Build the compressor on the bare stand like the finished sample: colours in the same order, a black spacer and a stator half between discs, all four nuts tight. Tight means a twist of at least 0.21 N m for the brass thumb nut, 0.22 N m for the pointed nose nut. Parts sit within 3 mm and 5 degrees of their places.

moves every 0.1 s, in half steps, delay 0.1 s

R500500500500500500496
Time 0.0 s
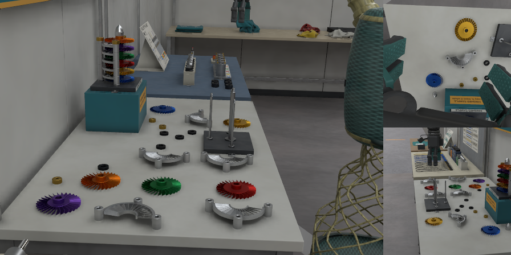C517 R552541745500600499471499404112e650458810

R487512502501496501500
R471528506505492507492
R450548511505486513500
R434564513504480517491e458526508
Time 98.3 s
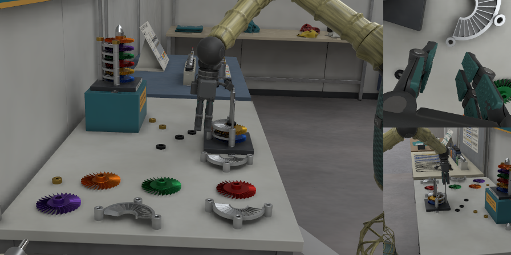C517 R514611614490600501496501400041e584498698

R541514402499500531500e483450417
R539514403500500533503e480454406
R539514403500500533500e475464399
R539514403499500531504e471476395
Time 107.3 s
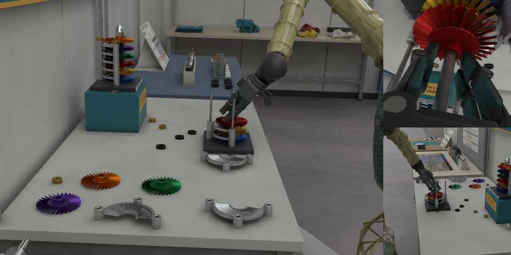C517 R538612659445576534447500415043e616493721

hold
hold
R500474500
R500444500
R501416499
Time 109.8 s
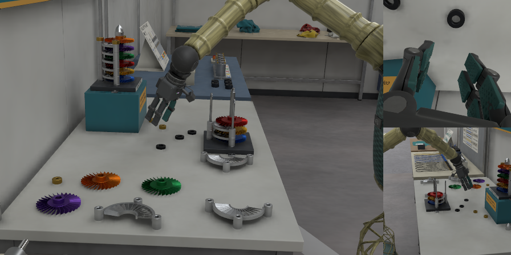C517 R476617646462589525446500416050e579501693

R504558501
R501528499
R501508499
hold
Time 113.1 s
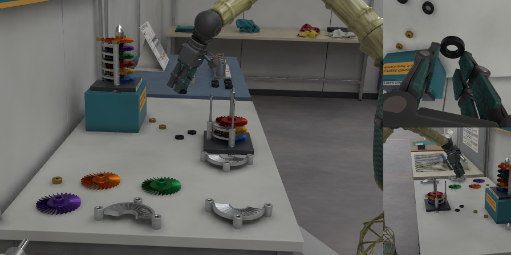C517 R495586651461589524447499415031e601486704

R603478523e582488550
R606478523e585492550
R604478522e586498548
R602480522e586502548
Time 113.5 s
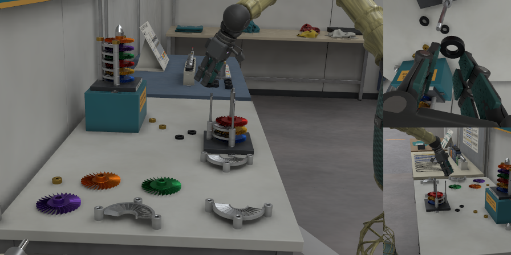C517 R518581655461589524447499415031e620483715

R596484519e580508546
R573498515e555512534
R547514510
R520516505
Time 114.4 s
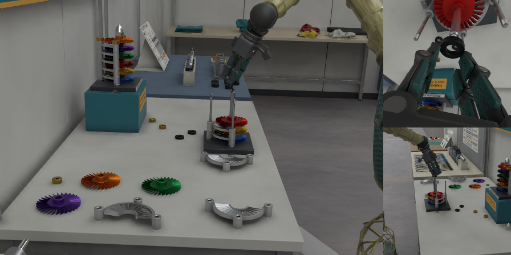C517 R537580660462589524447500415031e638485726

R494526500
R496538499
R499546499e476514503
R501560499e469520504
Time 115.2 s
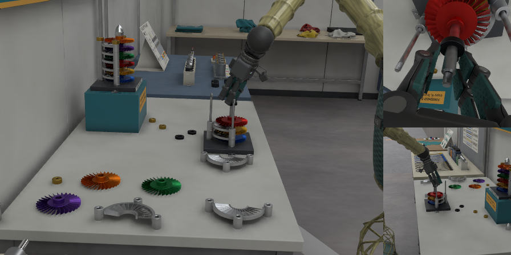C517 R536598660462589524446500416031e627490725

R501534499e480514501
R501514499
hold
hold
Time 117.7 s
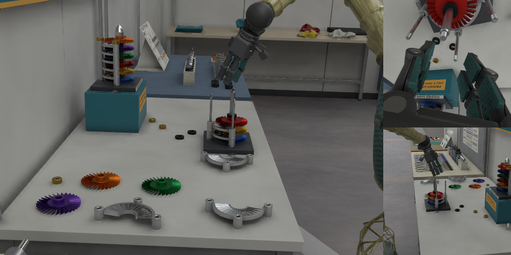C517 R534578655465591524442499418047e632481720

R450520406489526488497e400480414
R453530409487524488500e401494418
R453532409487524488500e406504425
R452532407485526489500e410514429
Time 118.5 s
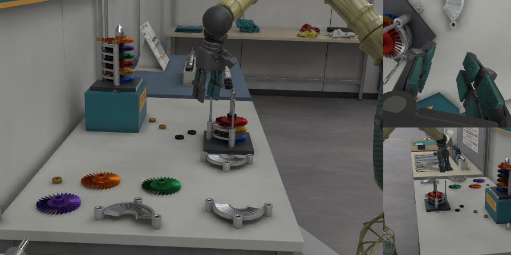C517 R513587615491599515416501445044e592479686

R453534409483526492500e435538447
R453534409483526495500e439540448
R453536406481526497497e441542449
R453536406481526497500e445544450
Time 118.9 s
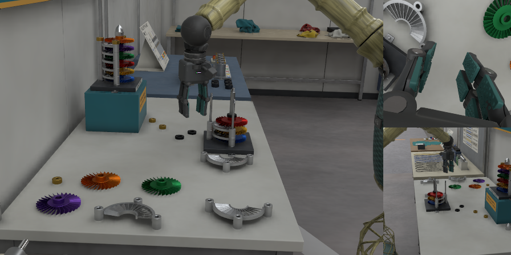C517 R504593598499600505408501460044e578487673

R453534409481526497500e450546451
R453534409481526497500e454546453
R453534409480526498500e457546453
R454536407480526501500e459546452
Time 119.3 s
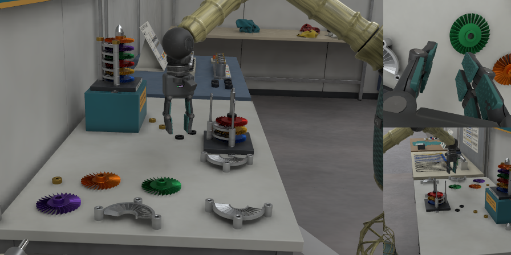C517 R493602575503600490402501481041e566497661

R454536407480528501500e462546452
R453536409480528501500e465546452
R454536407479526502497e468546449
R456536409480526504500e472544448
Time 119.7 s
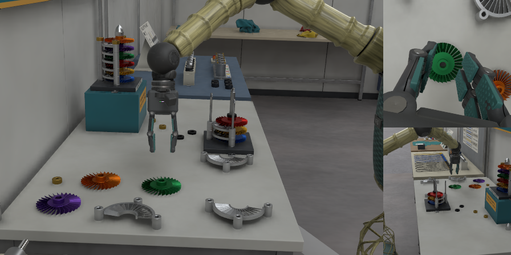C517 R483609555501597476400501501041e557507650

R456536412482526505500e475542447
R459546417482524505500e476544449
R464556430485522505500e479546454
R478558459490514505500e483540471
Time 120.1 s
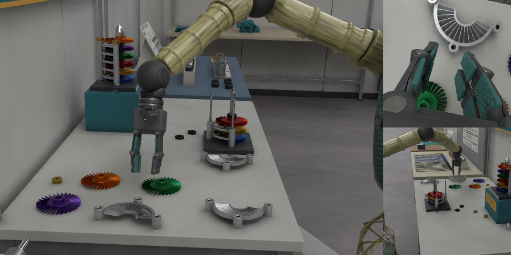C517 R474616538495594465401501517038e551517637

R491548483
R497528500497502503500
hold
hold
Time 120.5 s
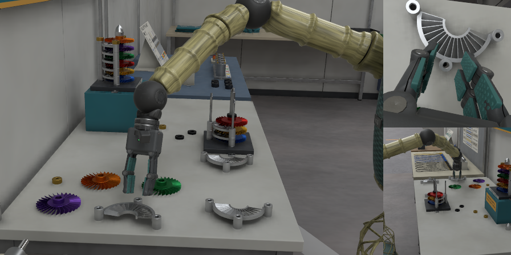C517 R470627529490592461403501525038e549523633

R500498500
R500502500
R500512500
R500522503
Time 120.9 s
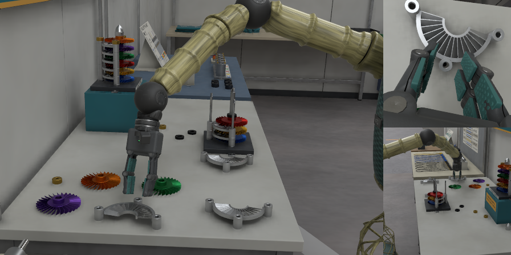C517 R470627530490591460403500526038e549523633

R500524503
R500520503
R501512501
hold
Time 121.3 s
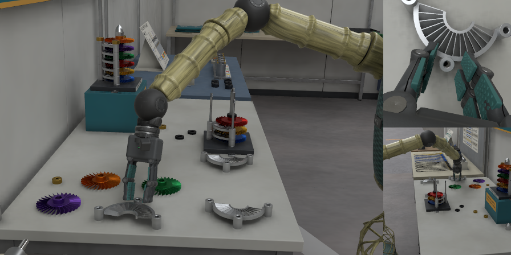C517 R470632530490591460403500526038e548526633

hold
R500500500500500500462
hold
hold
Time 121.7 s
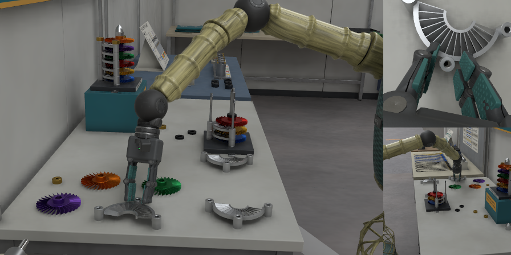C517 R470633530490591460403500526024e548526633

hold
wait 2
R500480500
R500462500e507480507
R500454500e508480510
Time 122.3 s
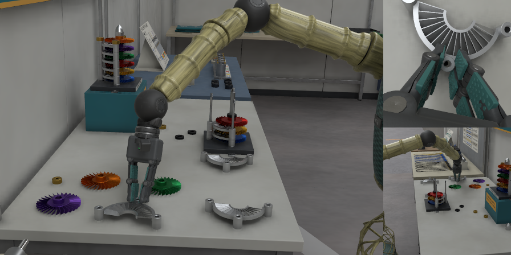C517 R470633530490591460403500526018e548525633

R500462500e506484508
R500478500
hold
hold
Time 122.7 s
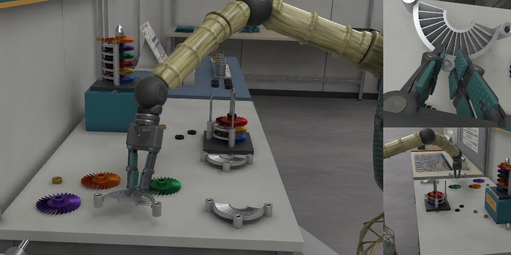C517 R470624530490591461403500526018e549521634

hold
R502476510500498500500
R507454522500494500500
R515446552499482501500e511480562
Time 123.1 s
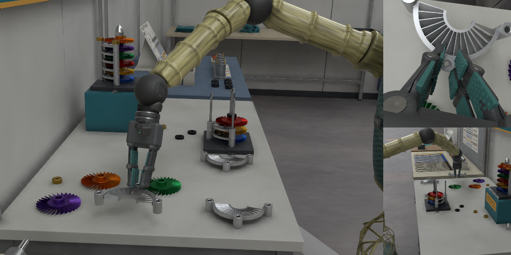C517 R470621532490591461403500524018e550520635

R526456578500472500500e512494591
R527464595499468499500e515500603
R529466599500468497500e519502601
R532464596500466497500e520508597
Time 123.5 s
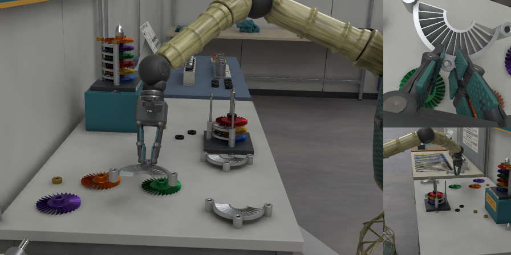C517 R475613546496591459400499508018e553517652

R532464596501464499500e523508591
R530466598500464497500e525506585
R533466598500464497500e529504581
R534464596500464497500e531506576
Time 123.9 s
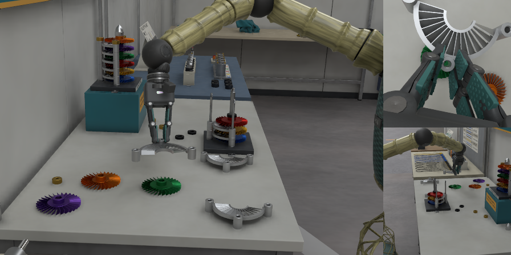C517 R483604570508591460402499479018e559517672

R534464596501464499500e532504572
R534462596500462500500e532502566
R536462595500462497500e533502562
R539464594500462497500e534502558
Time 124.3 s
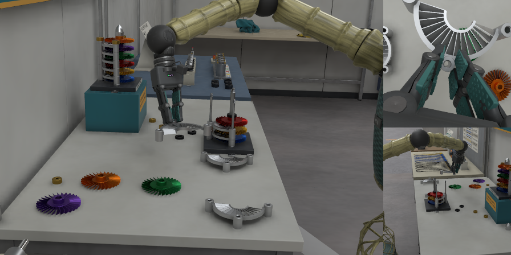C517 R490596590518591463412499453018e566518688

R537464593501462499500e535500554
R540462593501460499500e537498552
R543460590501460499500e536498549
R545460590501460499500e539498549
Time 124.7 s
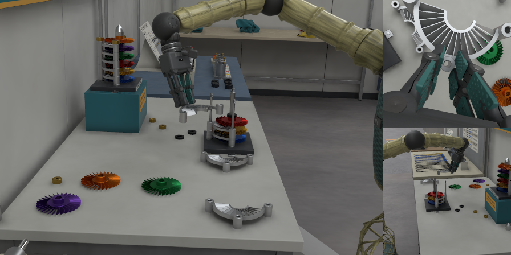C517 R498589608526591469426499433018e574518700

R547462591500460497500e540494545
R547460591500460497500e542494543
R548460590501460499500e543498545
R551460587503462497500e545498543
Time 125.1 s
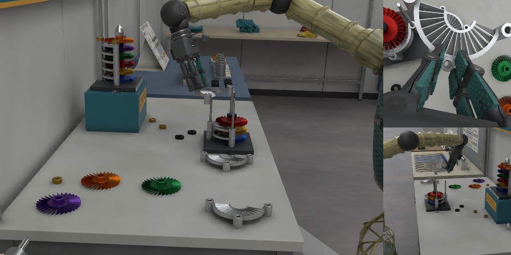C517 R508581628534591478449498414018e584517711

R552460585503462497500e546496542
R552462585501460499500e547498543
R555470582501460499500e553486537
R550502573501466499500e548484530
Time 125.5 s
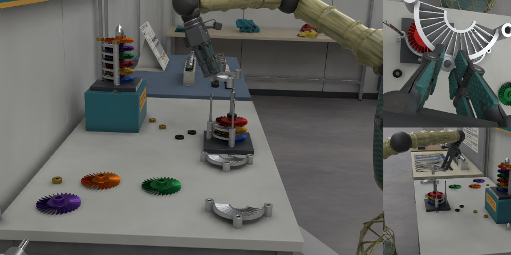C517 R521572649539592491479499402018e595517722

R541538559501472499500
R523554534501484496500
R509550514500494497500
R501528501
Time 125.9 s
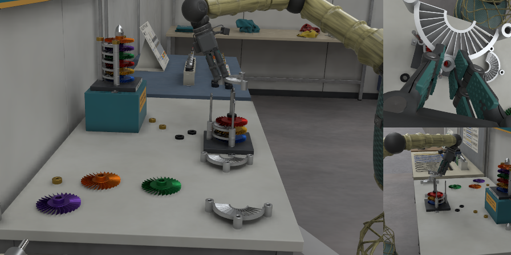C517 R528580660541591498496499400018e603517728

hold
hold
hold
R484504497501500499500
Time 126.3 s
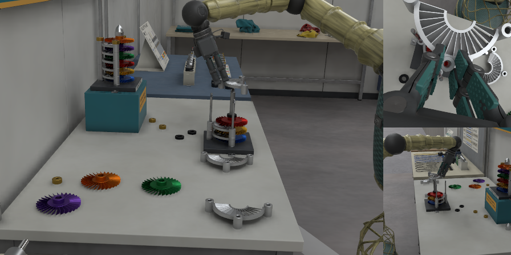C517 R528582660540591498496499400018e603518728

R470508497
R463512496501498499500e471508482
R466514496
R480520498
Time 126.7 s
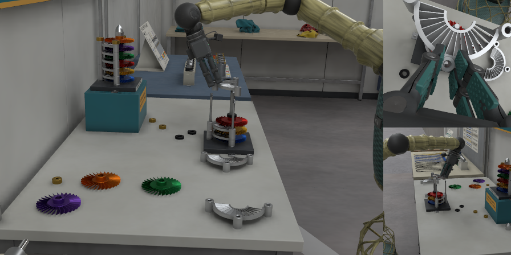C517 R522584659541591499497500400018e599518725

R493524499
R500532497
R501542499
R500564500e490528505
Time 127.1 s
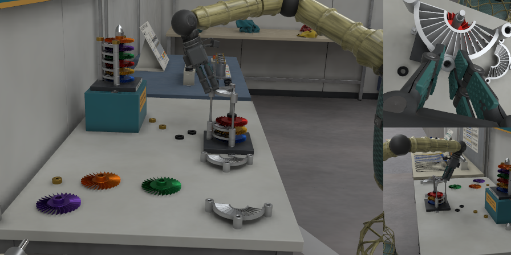C517 R520589659541591499497500400018e596520724

R500580500e489536506
R500578500e489532503
R501564499e490526502
R501544499
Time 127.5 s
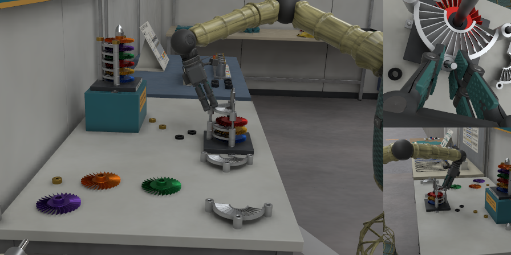C517 R520607659541591499497500400018e593526725

R501526499
R501512499
hold
hold
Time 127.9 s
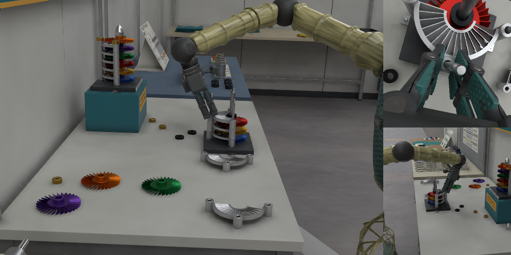C517 R520612659541591499497500400018e592529725

R501500499500500500517
hold
R499498499
R499498499
hold
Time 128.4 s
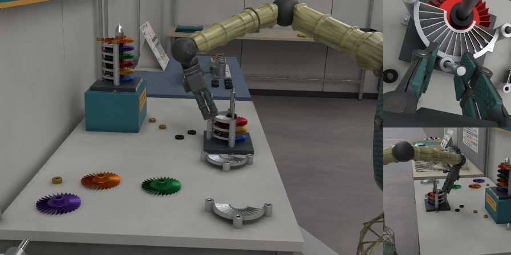C517 R520612659541591499497500400036e592529725

hold
R501474499
R501446499e510480501
R500418497e513474501
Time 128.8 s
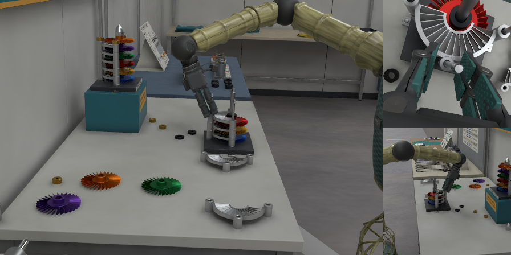C517 R520609659541591499497500400036e593528725

R500402494501500501500e513464495
R492404476500500503500e503458484
R482416454500500506500e490460472
R472456429502500507500e470472459
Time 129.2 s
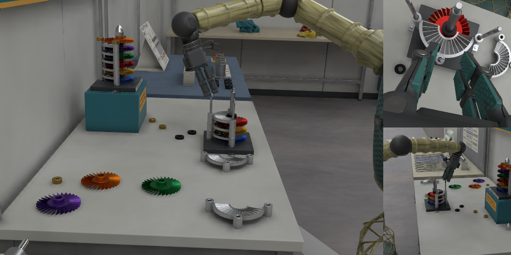C517 R519589656539592498497500400036e595521724

R467500411502500510503e455484451
R466528404501500511500e449494449
R466538407499500513504e449500449
R466542407499500513500e448506447
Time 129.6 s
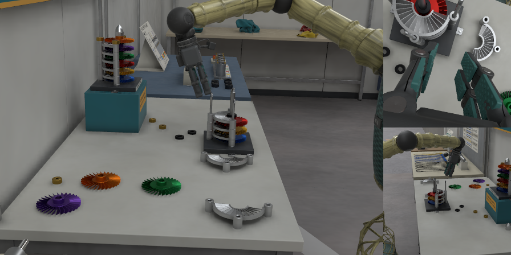C517 R511589637532595500497501400039e586516714

R464542405499500513500e451504444
R466542404499500513500e450508442
R464540405499500513500e452510440
R464542405499500513500e452512437
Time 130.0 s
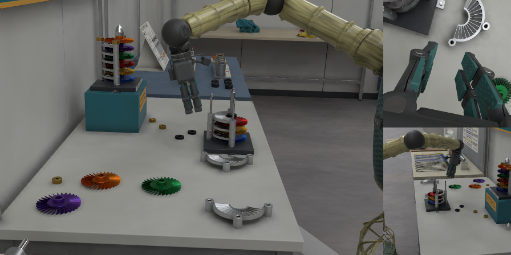C517 R504597617524597500497501400040e575517701

R464542405498500514503e454510434
R466542407498502514500e457510434
R467542405501502514504e458512430
R466542407501500514500e460516428
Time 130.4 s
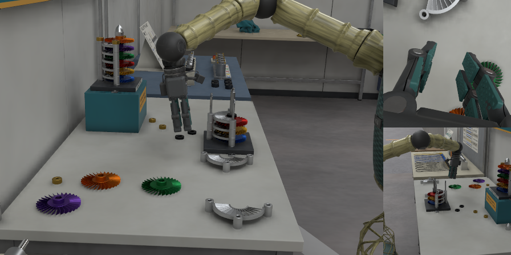C517 R496606597515599500496500400044e565519686

R464544405499500513500e461518424
R464542405498500514500e465514422
R467544408498500514500e467520424
R469552418499500513500e468528428
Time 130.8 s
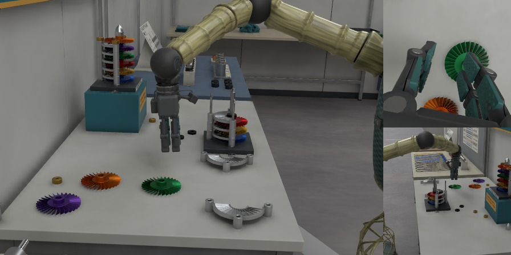C517 R489614579508600500496500400044e556523669

R472562429501500511503e473532435
R484560455499500507503e480532457
R495550482499500504503e488526481
R499528499
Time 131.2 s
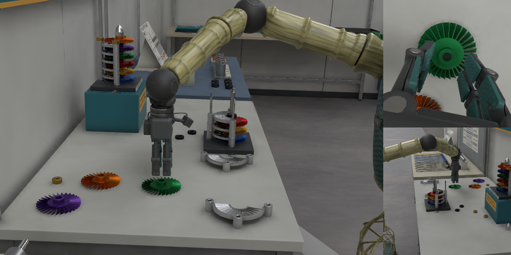C517 R483627564501600500496501400047e550529655

R500510500
hold
hold
hold
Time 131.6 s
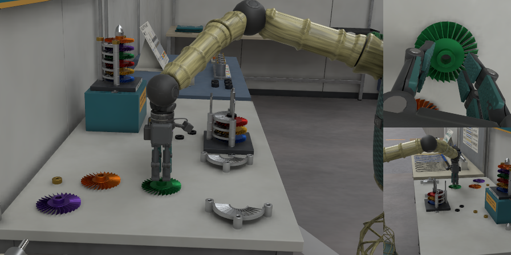C517 R483629564500600500496500400047e549531655

hold
hold
R500510500
R500522503
R500526503
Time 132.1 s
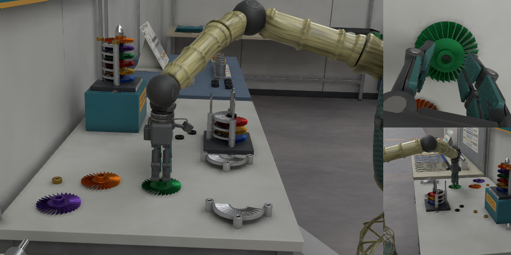C517 R483630564500600500496500400047e549531655

R499522501
R500512500
hold
hold
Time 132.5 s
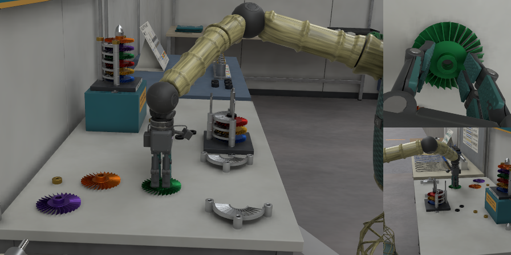C517 R483635564500600500496500400047e548533654

R500500500500500500460
R500500500500500500460
R501500499500500500460
R501500499500500500473
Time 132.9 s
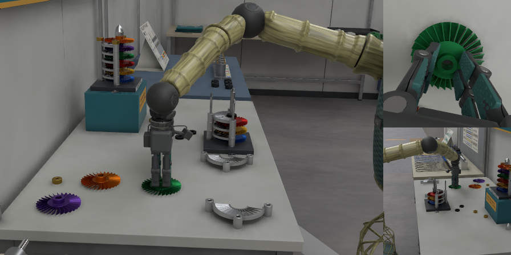C517 R483635564500600500496500400027e548533654

hold
R500500500
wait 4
R503478506e505492513
R511454515e511476524
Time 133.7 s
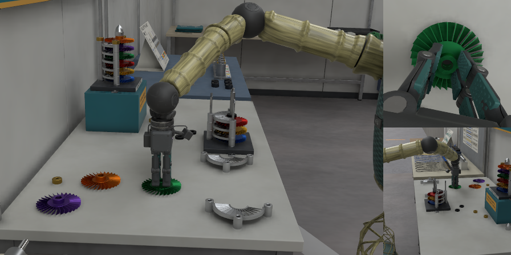C517 R483635564500600500496500400026e548533654

R524440536e522460544
R538440556e531454564
R546442569e538456577
R549446574e542458581
